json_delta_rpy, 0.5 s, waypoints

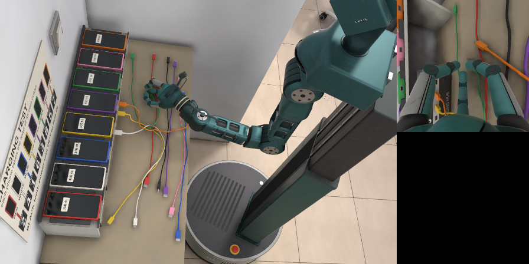R 532 -7 35, 81 -19 -55, -51 23 -83, 14, tips 0 -15 152, 13 7 152, -14 8 153. Base. Camera 205 733 1228, 7 -49 -87, -89 -41 17

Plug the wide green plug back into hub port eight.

{"arm": {"position": {"x": 4.6, "y": 8.4, "z": -7.6}, "rotation": {"roll": 0.1, "pitch": 0.1, "yaw": 0.1}, "grip": 0.10, "thumb": {"thumb_x": 0.0, "thumb_y": -0.1, "thumb_z": 0.8}, "index": {"index_x": 0.4, "index_y": 0.8, "index_z": 0.4}, "middle": {"middle_x": -0.6, "middle_y": 0.3, "middle_z": -0.2}}, "base": {"forward": 0.2, "left": 0.0, "turn_left": 0.0}}
